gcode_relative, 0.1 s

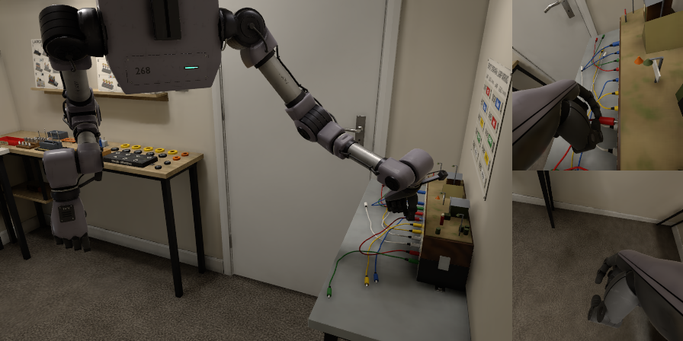R 90 -278 137, -48 -4 -87, 87 1 -48, 10, tips 15 29 108, 22 64 110, 5 43 74, -11 40 66, -27 38 59. L 321 631 96, 21 9 -97, 94 -28 18, 0, tips 13 -40 108, 21 -53 110, 5 -45 63, -12 -43 56, -28 -40 51. Base. Camera 1051 -175 646, -86 36 -35, 40 92 -3

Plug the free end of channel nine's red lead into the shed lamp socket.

T1 G91 G1 X0.0 Y0.0 Z0.0 A0.0 B0.0 C0.0 S10.6
T2 G91 G1 X-0.1 Y0.1 Z1.0 A0.0 B0.0 C0.0 S0.4
T2 M100 (thumb) -0.2 3.0 2.1
T2 M100 (index) -0.1 -2.9 2.5
